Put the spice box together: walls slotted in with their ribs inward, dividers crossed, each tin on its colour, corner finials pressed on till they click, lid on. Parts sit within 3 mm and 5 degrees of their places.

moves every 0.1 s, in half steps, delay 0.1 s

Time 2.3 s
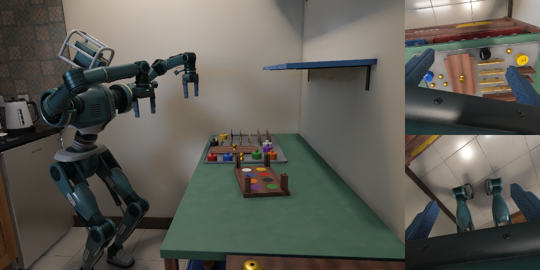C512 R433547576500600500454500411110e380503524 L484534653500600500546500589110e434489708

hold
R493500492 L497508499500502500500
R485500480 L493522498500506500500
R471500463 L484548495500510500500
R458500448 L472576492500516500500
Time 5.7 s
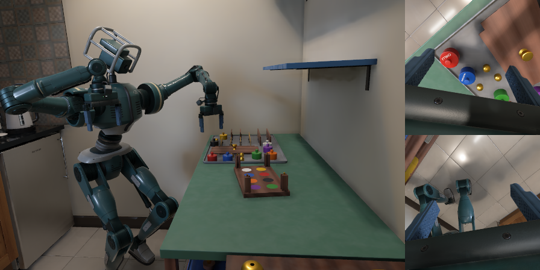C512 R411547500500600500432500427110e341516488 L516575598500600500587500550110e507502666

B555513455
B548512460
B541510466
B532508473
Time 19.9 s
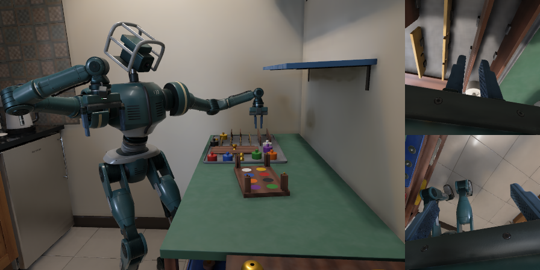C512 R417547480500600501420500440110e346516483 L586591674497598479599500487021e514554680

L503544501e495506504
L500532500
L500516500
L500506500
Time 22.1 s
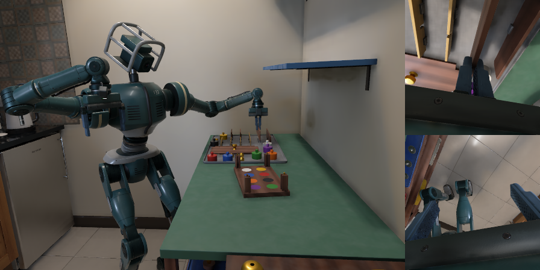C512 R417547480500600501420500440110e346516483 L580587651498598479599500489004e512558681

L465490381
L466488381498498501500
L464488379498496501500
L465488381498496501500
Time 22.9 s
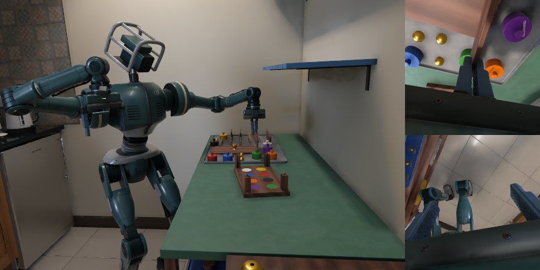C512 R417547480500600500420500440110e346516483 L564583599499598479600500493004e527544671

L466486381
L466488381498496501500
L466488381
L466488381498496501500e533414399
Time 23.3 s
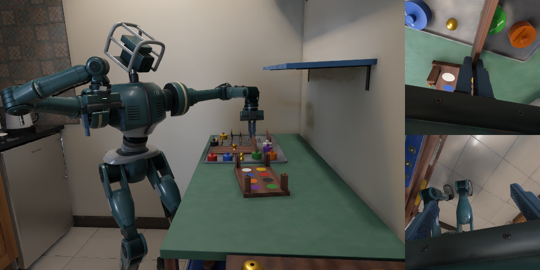C512 R417547480500600500420500440110e346516483 L556580573499598479600500496004e538521655

L466488381497496499500
L466488379
L466486379497498499500
L466486379498496501500e492446375
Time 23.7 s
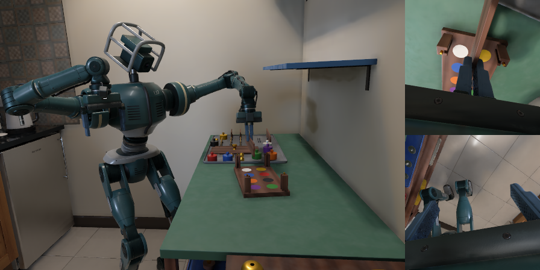C512 R417547480500600500420500440110e346516483 L548578547499598479600500498004e541507629

L466486381498496501500
L468488386
L471490394497498499500
L478492423e486506429
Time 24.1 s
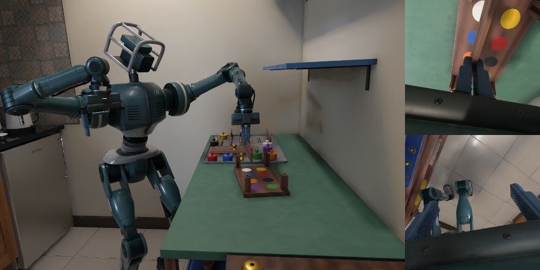C512 R417547480500600500420500440110e346516483 L541576522499598479600501500004e537501604

L487494454498498501500
L497496478498498501500
hold
L500500500
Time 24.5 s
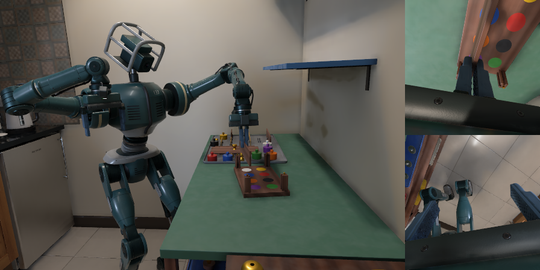C512 R417547480500600501420500440110e346516483 L538575513500598479600501502004e536503598

hold
L501500504
L504500518502500499500
L506502538504500499500
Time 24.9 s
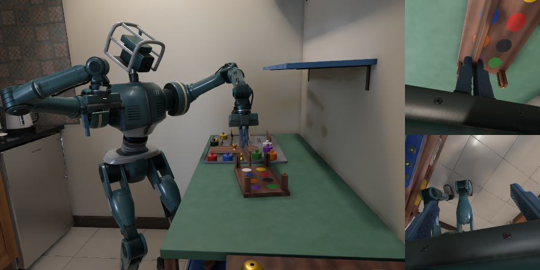C512 R417547480500600501420500440110e346516483 L539575515500598479600500502004e537502600

L512502572506500500500
L517504601509500501500
L521506619509500501500
L521508626511500501500
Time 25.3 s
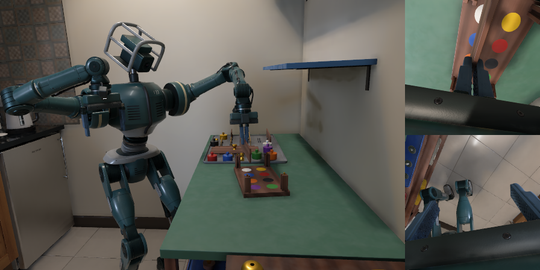C512 R417547480500600501420500440110e346516483 L542576535500599484600500502004e540502617

L520510630513500500500
L520512630513500500500
L520516630511500501500
L522518629511500501500e487570613
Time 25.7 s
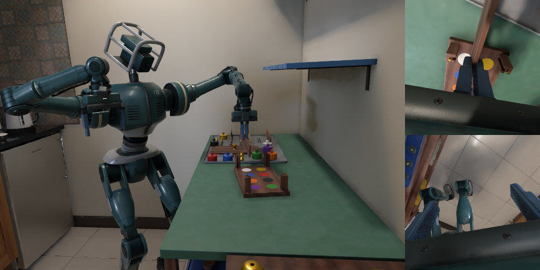C512 R417547480500600501420500440110e346516483 L547578564500600491600500502004e539509642

L520518624513500500500e483590604
L517516612511500501500e475594588
L514512584509500501500e478578562
L508508552506500500500
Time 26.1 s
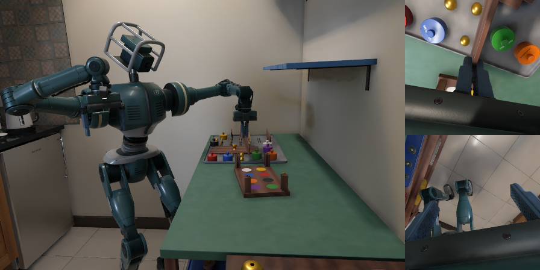C512 R417547480500600501420500440110e346516483 L550581587499600497600501502004e534529662

L506504525
L502500508
hold
hold
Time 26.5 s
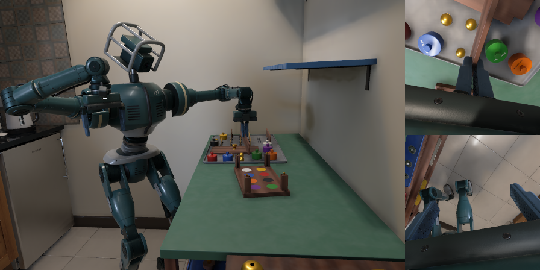C512 R417547480500600501420500440110e346516483 L551582590500600499600500502004e533533664

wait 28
L499500498
L499500498500502500500
hold
hold
hold
L500498500
hold
hold
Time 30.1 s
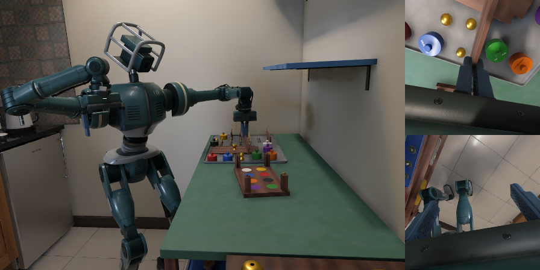C512 R417547480500600501420500440110e346516483 L551582590500600499600500501004e533532664

hold
hold
hold
hold
hold
hold
hold
hold
hold
hold
L501500502
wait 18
L498500501
hold
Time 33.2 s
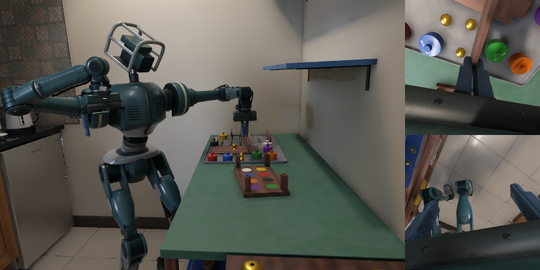C512 R417547480500600501420500440110e346516483 L551582591500600499600500501004e533533664

L500500500
hold
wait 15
L496498482
L494496460497500499500
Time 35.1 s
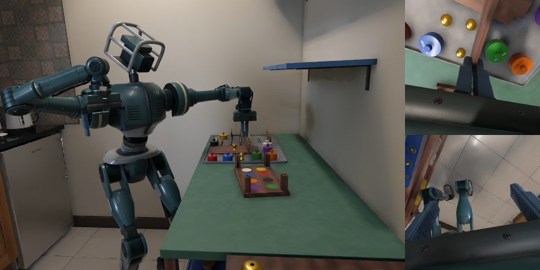C512 R417547480500600500420500440110e346516483 L550582589500600499600501501004e534531663

L490490428495500497500
L483486400491500499500
L480484383489500499500e521414401
L479484373489500499500e516432390
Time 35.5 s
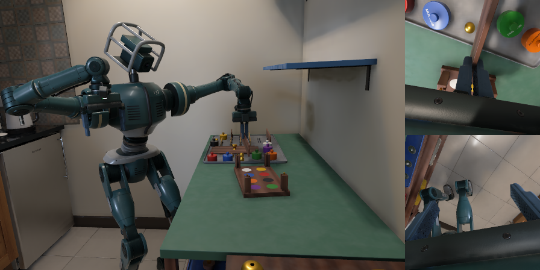C512 R417547480500600500420500440110e346516483 L547580569501600494600499501004e539512646

L478484371490500501500
L478486371488500502500
L478488371487500500500
L477492373487500500500
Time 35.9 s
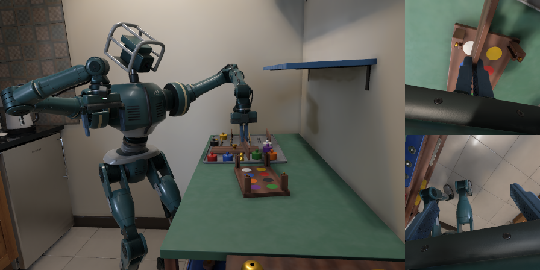C512 R417547480500600500420500440110e346516483 L542577541500599487600500501004e540502620

L477492375489500499500
L481492386489500499500
L486494416
L493496450494500500500
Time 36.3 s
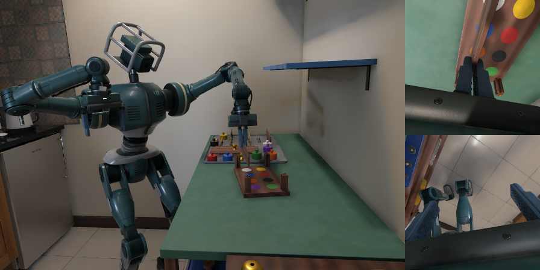C512 R417547480500600500420500440110e346516483 L538576517500598481600500501004e536502600

L498496475
L500498494
hold
hold
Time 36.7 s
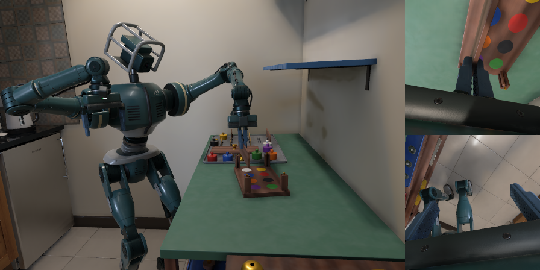C512 R417547480500600501420500440110e346516483 L537576514500598479600500501004e536502598

hold
hold
L502498499
L501498497
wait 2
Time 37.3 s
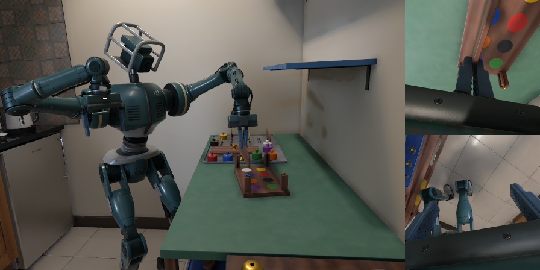C512 R417547480500600501420500440110e346517483 L538576514500598479600500501004e536502598

hold
L501500502
L501500504 B501499500
L501500508 B502497500
L502500512 B504495500
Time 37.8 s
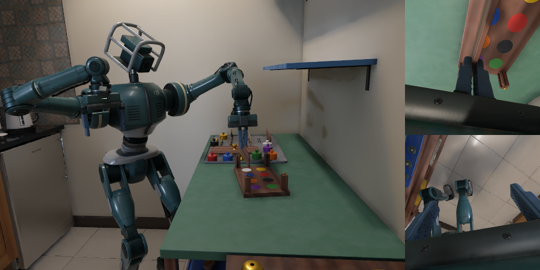C512 R417547480500600501420500440110e346516482 L537576514500598479600500501004e536502598

L503498516 B506494500
L502500520 B507493500
L503500522 B508492500
L503498524 B509492500
